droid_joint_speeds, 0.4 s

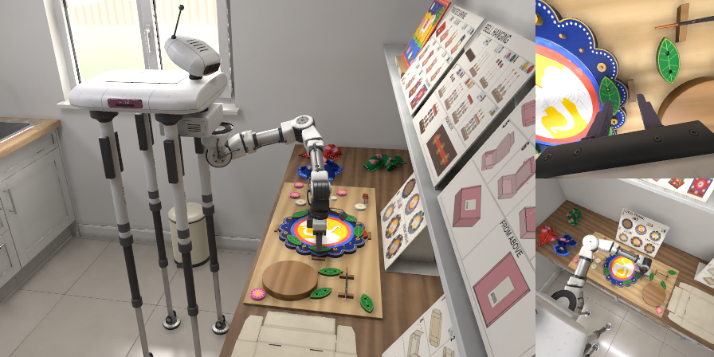R joints -20 105 105 103 -102 -73 -85, 679 -248 69, 0 0 -100, 10 -99 0, 43. Torso joints 648. Base. Camera 785 -1657 1005, -18 88 -43, 98 19 -2

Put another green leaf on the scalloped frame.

[0.53, -0.07, 0.06, -0.58, -0.10, -0.08, -0.60, 0.61, 0.001, 0.000, 0.000, 0.000]
